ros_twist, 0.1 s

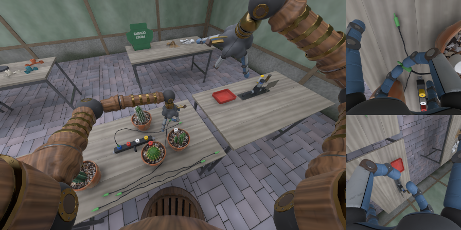R 702 -222 619, 57 2 -82, 67 -58 46, 25, tips 0 -22 163, 144 0 159, 0 22 163, -144 0 159. L 687 33 132, 11 -4 -99, -53 -85 -2, 7, tips 0 12 162, 115 0 177, 0 -15 162, -116 0 177. Base. Camera 114 2 892, 63 2 -77, 3 -100 0

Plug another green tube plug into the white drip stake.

right_twist: {linear: {x: 0.002, y: -0.003, z: -0.001}, angular: {x: 0.00, y: 0.00, z: 0.00}}
right_gripper: {position: 0.026}
right_thumb: {thumb_x: 0.000, thumb_y: 0.000, thumb_z: 0.000}
right_index: {index_x: 0.000, index_y: 0.000, index_z: 0.000}
right_middle: {middle_x: 0.000, middle_y: 0.000, middle_z: 0.000}
right_ring: {ring_x: 0.000, ring_y: 0.000, ring_z: 0.000}
left_twist: {linear: {x: 0.128, y: 0.057, z: -0.213}, angular: {x: 0.12, y: 0.32, z: 0.00}}
left_gripper: {position: 0.000}
left_thumb: {thumb_x: 0.000, thumb_y: 0.000, thumb_z: 0.000}
left_index: {index_x: 0.000, index_y: 0.000, index_z: 0.000}
left_middle: {middle_x: 0.000, middle_y: 0.000, middle_z: 0.000}
left_ring: {ring_x: 0.000, ring_y: 0.000, ring_z: 0.000}
cmd_vel: {linear: {x: 0.000, y: 0.000}, angular: {z: 0.00}}
